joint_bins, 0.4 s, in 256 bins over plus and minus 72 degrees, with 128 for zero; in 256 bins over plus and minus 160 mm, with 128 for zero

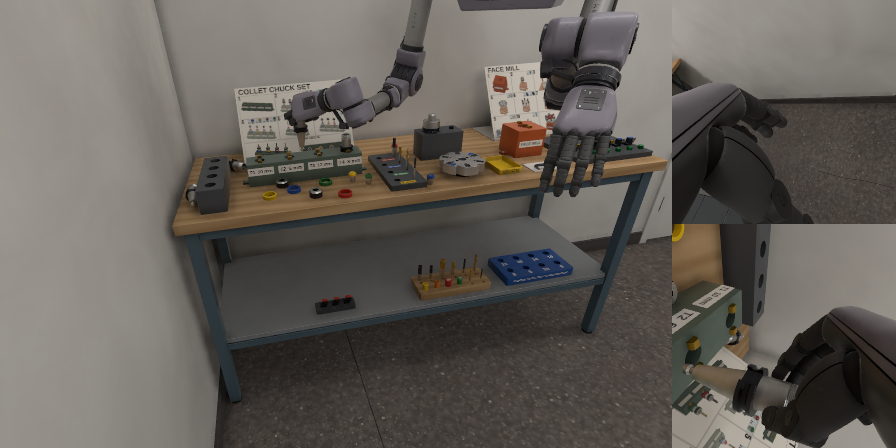R joints -5 10 93 -58 -88 20, 326 -503 1030, -55 -69 -47, 78 -63 1, 25, tips 15 27 124, 22 66 125, 5 67 126, -12 43 55, -28 40 51. L joints 20 -3 102 -3 -85 -1, 569 255 1085, 0 0 -100, -100 0 0, 96, tips 15 12 123, 26 -105 124, 5 -106 125, -16 -106 122, -40 -102 103. Torso joints 635. Base. Camera 1280 311 1357, -70 -51 -49, -57 82 -5

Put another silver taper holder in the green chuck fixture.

114 126 133 120 126 133 27 128 128 128 128 128 128 128 128 128 128 128 128 128 128 128 128 128 128 128 128 128 255 128 128 128 128 128 128 128 128 128 128 128 128 128 128 128 128 128 128 128
